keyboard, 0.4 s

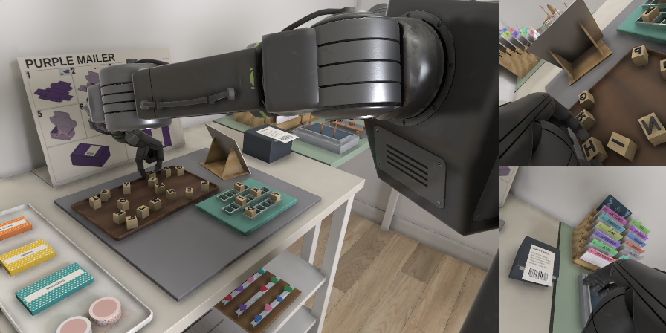R 252 224 964, 0 100 0, -37 0 93, 81, tips 13 -10 103, 18 89 104, 3 90 105, -11 90 102, -24 88 86. L -213 434 835, 0 100 0, -64 0 -77, 14, tips 12 -20 105, 13 -58 106, 6 -36 63, -8 -33 55, -18 -33 50. Base. Camera 1275, 4 43 90, 100 -9 0

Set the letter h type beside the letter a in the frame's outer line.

L> f1 s1
